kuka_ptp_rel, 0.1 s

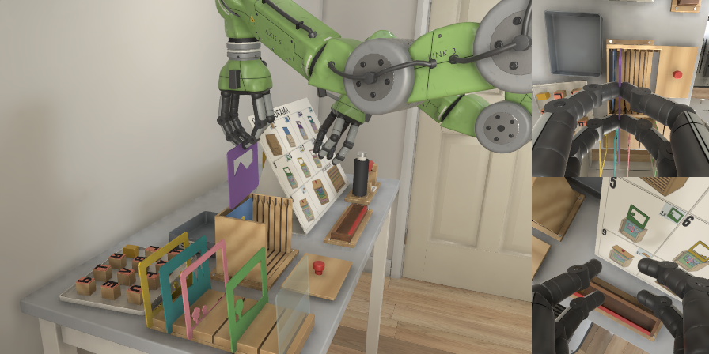R joints 18 -21 34 109 66 -130 97, 450 -236 180, 37 21 -91, 49 -87 0, 34, tips 18 -25 147, 18 25 147, -18 25 147, -18 -25 147. L joints -20 13 51 56 114 160 132, 541 6 251, 1 -8 -100, -100 0 -1, 0, tips 18 4 145, 18 -6 145, -18 -6 145, -18 5 145. Torso joints 806. Base. Camera 189 748 427, 37 -88 -29, -92 -39 1

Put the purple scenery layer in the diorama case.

R: GRIP(34.4)
L: PTP_REL {A1 -0.03, A2 -0.18, A3 -1.38, A4 1.57, A5 0.89, A6 -0.98, A7 0.63}
L: GRIP(0.4)
